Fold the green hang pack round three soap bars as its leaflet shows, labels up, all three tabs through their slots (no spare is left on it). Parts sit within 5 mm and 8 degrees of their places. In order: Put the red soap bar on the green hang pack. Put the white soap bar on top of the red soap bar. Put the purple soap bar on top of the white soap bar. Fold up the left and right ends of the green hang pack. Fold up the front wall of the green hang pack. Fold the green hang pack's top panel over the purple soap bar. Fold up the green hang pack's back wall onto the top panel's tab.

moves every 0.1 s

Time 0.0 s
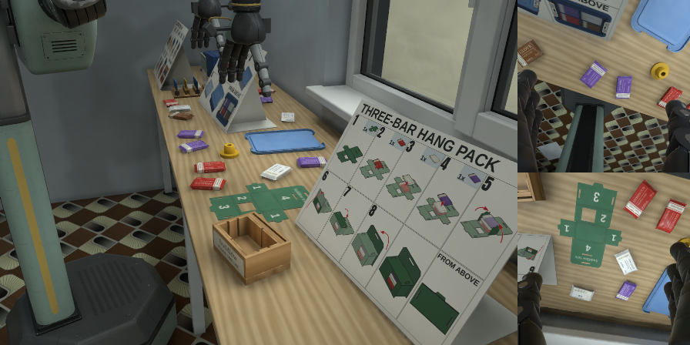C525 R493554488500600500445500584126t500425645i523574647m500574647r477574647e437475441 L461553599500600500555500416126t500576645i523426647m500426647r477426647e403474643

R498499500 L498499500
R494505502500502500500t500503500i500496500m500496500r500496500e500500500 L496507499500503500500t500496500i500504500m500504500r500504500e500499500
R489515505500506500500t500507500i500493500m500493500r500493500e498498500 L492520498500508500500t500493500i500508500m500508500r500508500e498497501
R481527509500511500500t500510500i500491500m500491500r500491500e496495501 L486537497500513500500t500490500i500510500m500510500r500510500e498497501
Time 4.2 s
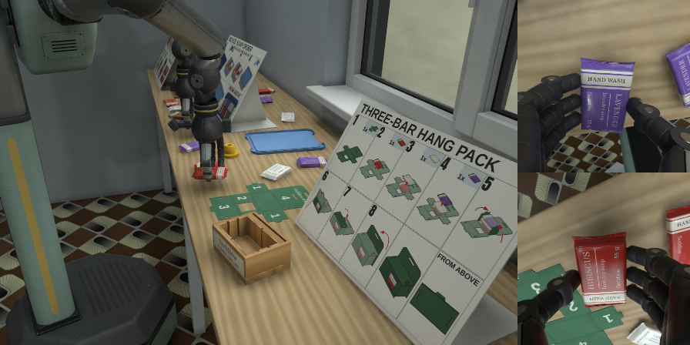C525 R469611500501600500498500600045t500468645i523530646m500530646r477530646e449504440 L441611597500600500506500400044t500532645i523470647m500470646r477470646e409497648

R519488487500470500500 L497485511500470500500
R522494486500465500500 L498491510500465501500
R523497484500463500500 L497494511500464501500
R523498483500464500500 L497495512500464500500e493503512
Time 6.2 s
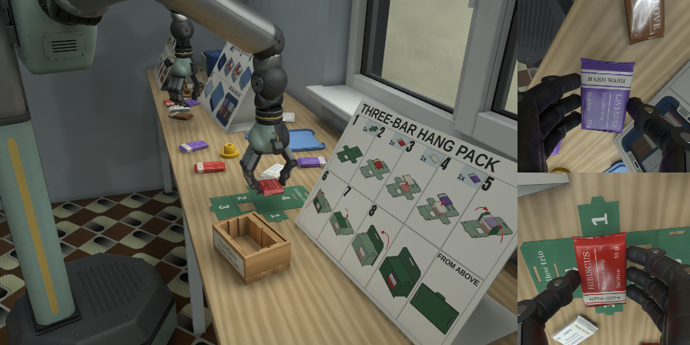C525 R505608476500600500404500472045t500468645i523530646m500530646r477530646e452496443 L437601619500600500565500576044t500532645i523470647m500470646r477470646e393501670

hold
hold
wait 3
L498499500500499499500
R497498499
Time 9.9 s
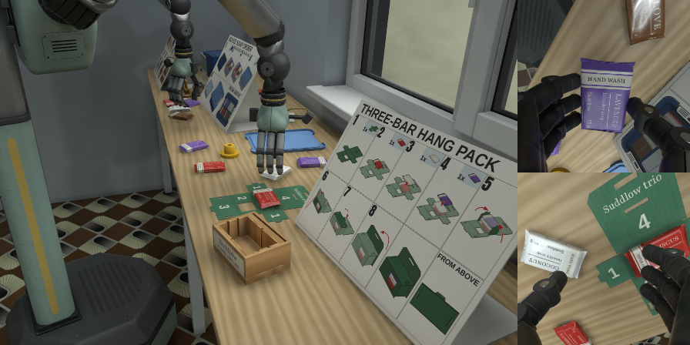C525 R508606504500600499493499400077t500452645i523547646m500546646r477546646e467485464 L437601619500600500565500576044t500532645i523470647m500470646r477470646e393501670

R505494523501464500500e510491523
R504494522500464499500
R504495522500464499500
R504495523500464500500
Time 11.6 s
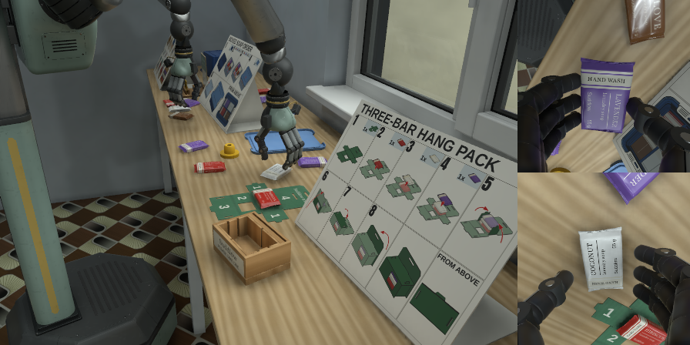C525 R511615521500600500583500444059t500461645i523537647m500537646r477537646e476482487 L437601619500600500565500576044t500532645i523470647m500470646r477470646e393501670

R498520499t500501500i500499500m500499500r500499500e507517505
R498510500t500506499i500497500m500497500r500497500
Rt500502500i500498500m500498500r500498500
R499498500500500499500t500505500i500495500m500495500r500495500
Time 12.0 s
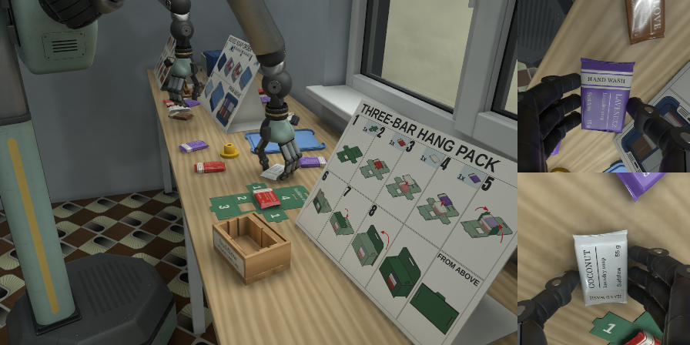C525 R510621521500600500583500444048t500466645i523532647m500532647r477532646e478487488 L437601619500600500565500576044t500532645i523470647m500470646r477470646e393501670

Rt500503500i500499500m500499500r500499500
Rt500510498i500497499m500497499r500497499
Rt500516496i500494499m500494499r500494499
Ri500493499m500493499
R499496500t500515496i500491498m500491498r500491498
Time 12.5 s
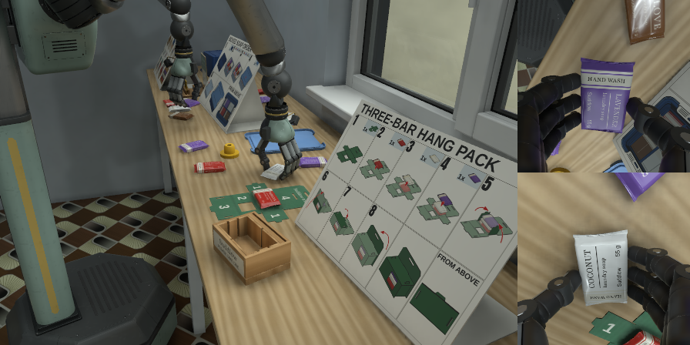C525 R510621521500600500583500444045t500468645i523531647m500531647r477531646e478487488 L437601619500600500565500576044t500532645i523470647m500470646r477470646e393501670

R498484500
R498472498500502500500
R497472491500511500500
R496479483500522500500
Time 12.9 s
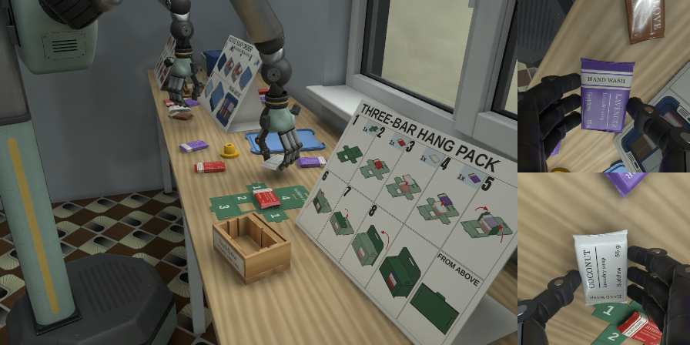C525 R510612519501600500579499439045t500468645i523531646m500531646r477531646e475481484 L437601619500600500565500576044t500532645i523470647m500470646r477470646e393501670

R496487479500531500500
R496492479500535501500
R496494478500537501500
R496495477500537500500e491510474
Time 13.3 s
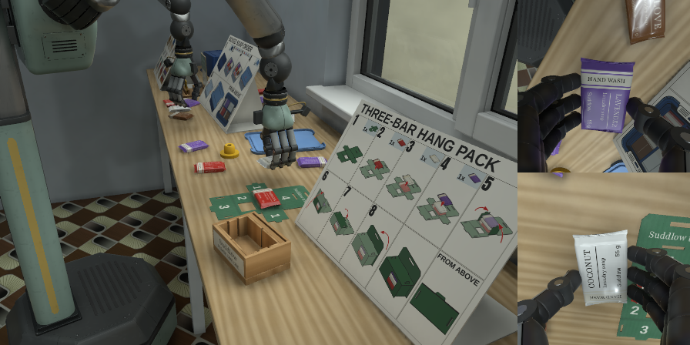C525 R509608509500600500540500408045t500468645i523531646m500531646r477531646e470481472 L437601619500600500565500576044t500532645i523470647m500470646r477470646e393501670

R495496476500537500500e490511473
R495496475500537500500e489511475
R496495475499537500500e488511476
R495496475499537500500e488512477
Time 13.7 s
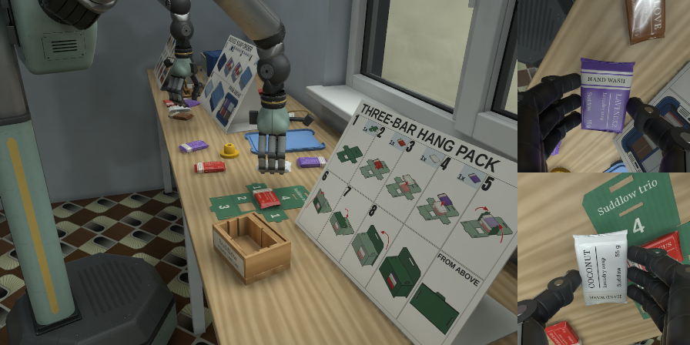C525 R508607498500600500484500401045t500468645i523531646m500531646r477531646e464486460 L437601619500600500565500576044t500532645i523470647m500470646r477470646e393501670

R496496476500536500500
R496496475500537500500
R495496475499537500500
R495495476499536500500
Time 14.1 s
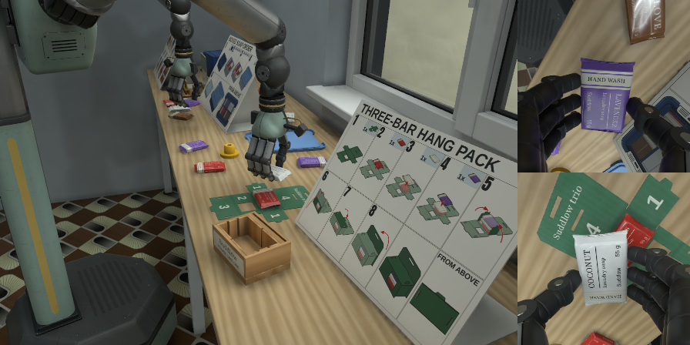C525 R507605488499600500435500424045t500468645i523531646m500531646r477531646e457492449 L437601619500600500565500576044t500532645i523470647m500470646r477470646e393501670

R495495476500536500500
R495496478500534500500
R496497483499526500500
R497497488499517500500
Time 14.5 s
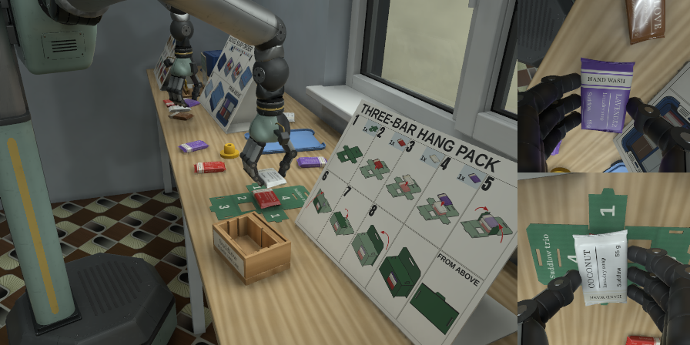C525 R506604478499600500407499464045t500468645i523531646m500531646r477531646e452496443 L437601619500600500565500576044t500532645i523470647m500470646r477470646e393501670

R497497494499508500500
hold
R498498500500500500500
hold
R498500501
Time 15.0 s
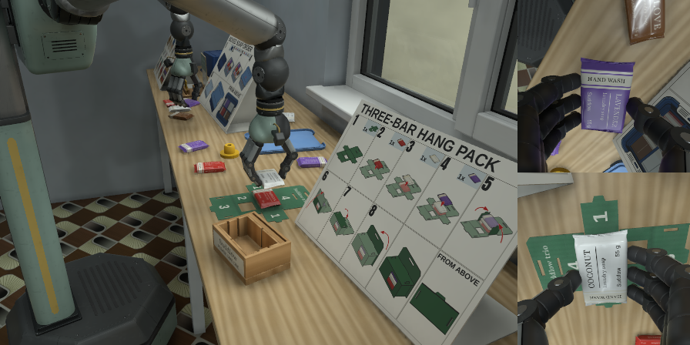C525 R505604477499600500404499471045t500468645i523531646m500531646r477531646e451495442 L437601619500600500565500576044t500532645i523470647m500470646r477470646e393501670

R496508506
R494517512
R494520513e506522501
R494519510e507510504
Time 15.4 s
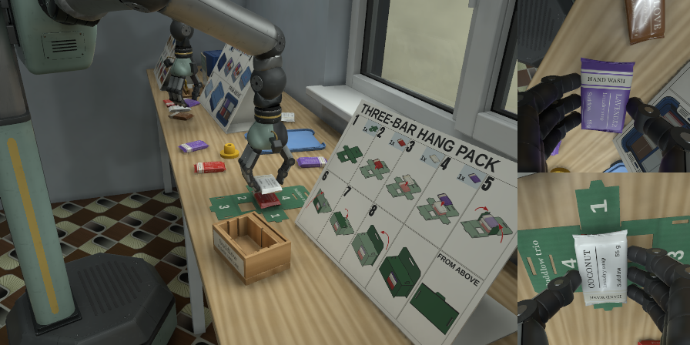C525 R504610481499600500404499471045t500468645i523531646m500531646r477531646e453502443 L437601619500600500565500576044t500532645i523470647m500470646r477470646e393501670

R495515507e507503505
R497511503
R498506500
hold
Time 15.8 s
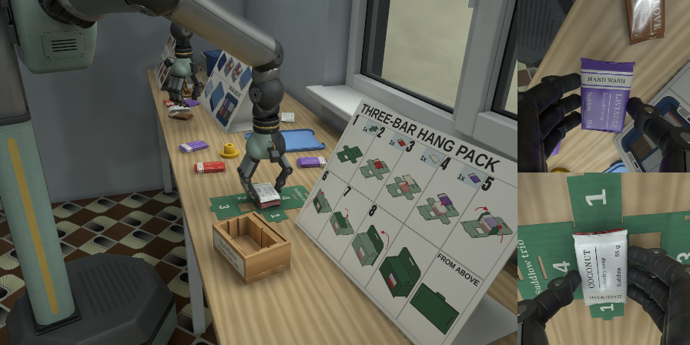C525 R503616483499600499404499471045t500468645i523531646m500531646r477531646e455503444 L437601619500600500565500576044t500532645i523470647m500470646r477470646e393501670

hold
hold
Rt500512497i500494499m500494499r500494499
R498499500t500504500i500498500m500498500r500498500
R498498500t500499500i500501500m500501500r500501500
